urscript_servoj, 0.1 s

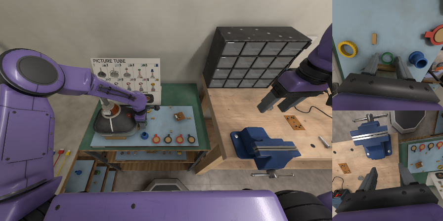R joints 155 83 58 122 -3 -150 102, 351 -349 1098, 0 0 -100, -3 100 0, 60. L joints 122 9 27 99 -38 -43 148, 486 127 777, 0 0 -100, -100 5 0, 48. Torso joints 696. Base. Camera 123 -1 1402, 58 -1 -81, -1 -100 0
servoj([2.7120, 1.4469, 1.0136, 2.1274, -0.0522, -2.6252, 1.7856]) # right
rq_move(93) # right
servoj([2.1248, 0.1651, 0.4674, 1.7347, -0.6644, -0.7548, 2.5875]) # left
rq_move(126) # left
set_torso([0.696])
set_base([0.000, 0.000, 0.0000])

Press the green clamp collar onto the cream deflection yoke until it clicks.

servoj([2.1182, 0.1602, 0.4640, 1.7317, -0.6685, -0.7455, 2.5868]) # left
set_base([0.000, 0.000, 0.0004])
